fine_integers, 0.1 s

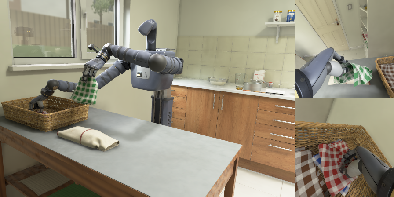R 688 -394 38, 0 0 -100, 67 -75 0, 17, tips 15 31 124, 23 63 125, 6 63 125, -10 40 66, -21 39 59. L 599 22 302, 28 -24 -93, -88 -45 -15, 0, tips 14 -35 125, 25 -49 125, 6 -50 126, -10 -43 56, -22 -42 51. Base. Camera 1270 1048 463, -74 -64 -21, -66 75 4
68828,-39365,3828,-29320,-11189,-83,1697,1531,3072,12420,2348,6285,12500,627,6253,12506,-1040,4022,6596,-2100,3892,5947,59923,2154,30245,25695,-16189,5635,0,1366,-3503,12548,2512,-4867,12524,634,-5039,12596,-1003,-4307,5602,-2189,-4166,5098,0,0,0

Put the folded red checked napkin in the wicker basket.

68780,-39295,3604,-29320,-11189,-80,1688,1533,3052,12423,2346,6293,12499,625,6261,12504,-1055,4029,6604,-2052,3892,5951,59926,2149,30249,25699,-16179,5631,0,2008,-7849,10256,1614,-2888,11463,408,-3056,11357,-1001,-4306,5563,-2153,-4165,5099,-21,0,-1
